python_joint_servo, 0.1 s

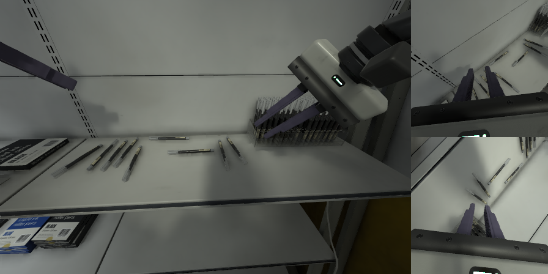R joints 110 41 -72 106 102 -79 -75, 475 -53 1218, 39 48 -79, 41 67 61, 24. L joints 100 82 -37 105 102 -103 12, 405 405 1314, 70 -23 -67, -31 -95 0, 30. Torso joints 373. Base. Head 13 31. Camera 158 20 1366, 84 20 -51, 23 -97 0
right.servo_j([1.927, 0.713, -1.259, 1.849, 1.775, -1.373, -1.315])
right.gripper.move(0.024)
left.servo_j([1.753, 1.425, -0.639, 1.826, 1.788, -1.802, 0.208])
left.gripper.move(0.030)
torso.move(0.373)
base.move(0.000, 0.000, 0.000)
head.move(0.230, 0.540)

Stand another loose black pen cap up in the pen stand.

right.servo_j([1.896, 0.677, -1.268, 1.922, 1.684, -1.363, -1.598])
